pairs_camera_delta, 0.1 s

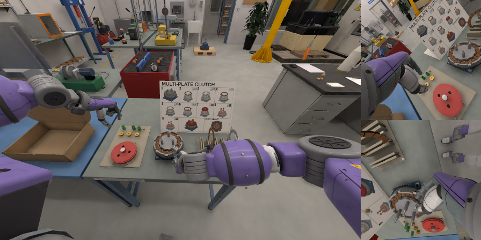R -22 148 547, -49 -34 80, 15 87 47, 13, tips 14 24 124, 23 52 126, 7 52 126, -10 44 56. L -283 4 515, 0 71 70, -45 63 -64, 22, tips 15 -21 125, 15 -72 126, 6 -43 74, -10 -40 66. Base. Head 14 45. Camera 1437, 0 -71 -70

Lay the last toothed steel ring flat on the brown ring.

R: position x=+14 y=+2 z=-16 rotation rx=-1.8 ry=+0.7 rz=+4.0 grip=+1 thumb thumb_x=+0 thumb_y=+0 thumb_z=+0 index index_x=+0 index_y=+0 index_z=-1 middle middle_x=+0 middle_y=+0 middle_z=+0 ring ring_x=+0 ring_y=+0 ring_z=+0 | L: position x=+0 y=+0 z=+0 grip=-1 thumb thumb_x=+0 thumb_y=+0 thumb_z=-1 index index_x=+0 index_y=-1 index_z=-1 middle middle_x=+0 middle_y=+0 middle_z=+0 ring ring_x=+0 ring_y=+0 ring_z=+0 | base forward=+0 left=+0 turn_left=+0.0
